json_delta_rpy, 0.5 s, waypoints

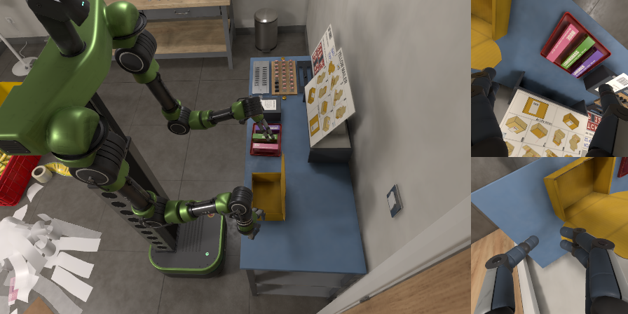R 495 -213 1020, 31 31 -90, 25 88 40, 33, tips 0 -26 145, 12 24 146, -12 24 146. L 516 268 1030, 31 4 -95, -40 91 -9, 126, tips 0 86 138, 12 -85 140, -12 -85 140. Base. Camera 525 -636 2155, -10 54 -83, 99 5 -9

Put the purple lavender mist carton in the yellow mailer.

{"right": {"position": {"x": 0.8, "y": 0.5, "z": -0.1}, "rotation": {"roll": -0.1, "pitch": 0.0, "yaw": 0.0}, "thumb": {"thumb_x": 0.0, "thumb_y": -0.1, "thumb_z": 0.0}, "index": {"index_x": 0.0, "index_y": -0.5, "index_z": 0.2}, "middle": {"middle_x": 0.0, "middle_y": -0.5, "middle_z": -0.2}}, "left": {"position": {"x": 8.6, "y": 66.7, "z": -60.0}, "rotation": {"roll": -4.0, "pitch": -3.9, "yaw": 28.5}, "thumb": {"thumb_x": 0.0, "thumb_y": -0.1, "thumb_z": 0.5}, "index": {"index_x": 0.0, "index_y": -0.2, "index_z": -0.3}, "middle": {"middle_x": 0.0, "middle_y": -0.3, "middle_z": -0.2}}, "base": {"forward": 0.1, "left": 0.1, "turn_left": 0.0}}
